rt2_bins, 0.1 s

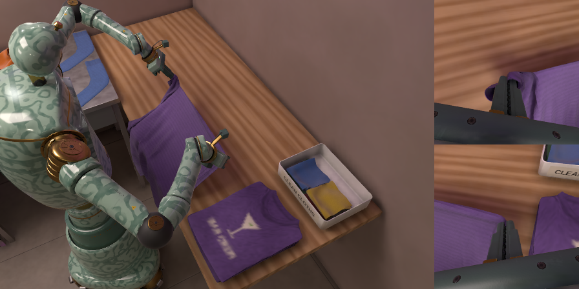R 518 -266 993, 53 23 -81, 41 -91 0, 2. L 530 234 1009, 51 -25 -82, -44 -90 0, 2. Base. Camera 180 -956 1984, 27 58 -77, 89 -45 -3

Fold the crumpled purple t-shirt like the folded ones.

0 128 128 128 128 128 128 251 128 128 128 128 128 128 255 135 127 128
